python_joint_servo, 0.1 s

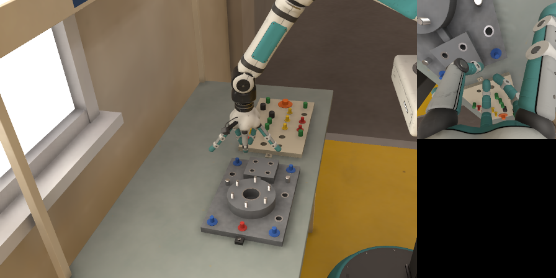R joints -1 51 98 -7 31 91, 605 -7 104, 1 -6 -100, 10 -99 7, 28, tips 0 -22 147, 111 -36 131, 12 18 146, -13 18 146, -106 -34 135. Torso joints 874. Base. Camera 439 1168 942, 20 -80 -56, -98 -19 -8
arm.servo_j([-0.015, 0.886, 1.714, -0.126, 0.533, 1.589])
arm.gripper.move(0.028)
arm.move_thumb(0.000, -0.022, 0.147)
arm.move_index(0.111, -0.036, 0.131)
arm.move_middle(0.012, 0.018, 0.146)
arm.move_ring(-0.013, 0.018, 0.146)
arm.move_little(-0.106, -0.034, 0.135)
torso.move(0.874)
base.move(0.000, 0.000, 0.000)

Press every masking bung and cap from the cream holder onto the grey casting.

arm.servo_j([0.084, 0.895, 1.693, -0.123, 0.537, 1.452])
arm.move_thumb(0.000, -0.023, 0.146)
arm.move_index(0.114, -0.037, 0.128)
arm.move_middle(0.013, 0.018, 0.147)
arm.move_ring(-0.013, 0.018, 0.147)
arm.move_little(-0.110, -0.036, 0.131)
